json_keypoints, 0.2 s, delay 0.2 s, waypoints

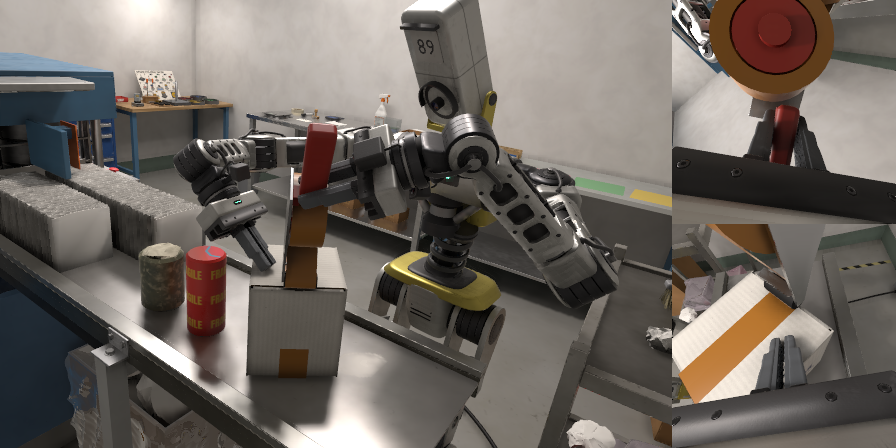R 543 -61 190, -13 73 -67, 98 18 1, 4. L 592 69 357, 44 -80 -41, 58 60 -55, 22. Base. Camera 1035 467 541, -74 -58 -36, -64 76 10
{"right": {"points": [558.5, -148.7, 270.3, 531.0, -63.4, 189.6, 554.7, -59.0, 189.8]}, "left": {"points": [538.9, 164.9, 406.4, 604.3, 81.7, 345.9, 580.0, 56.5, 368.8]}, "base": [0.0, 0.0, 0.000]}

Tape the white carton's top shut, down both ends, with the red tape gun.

{"right": {"points": [560.7, -146.9, 263.8, 530.1, -63.6, 181.9, 556.6, -58.3, 181.9]}, "left": {"points": [566.8, 191.5, 381.3, 623.0, 99.6, 327.6, 611.9, 87.9, 339.6]}, "base": [0.3, 0.0, 0.000]}
